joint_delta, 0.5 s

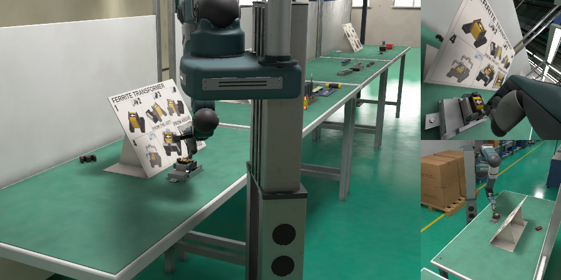R joints 83 86 132 -93 -1, 114 -325 75, 2 -32 -95, 14 -94 32, 0, tips 21 44 80, 18 46 124, 6 44 74. Torso joints 871. Base. Camera 199 1345 608, -9 -96 -28, -100 9 0

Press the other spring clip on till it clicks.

R503513489493497500t500500500i500502500m500500501 B500500500
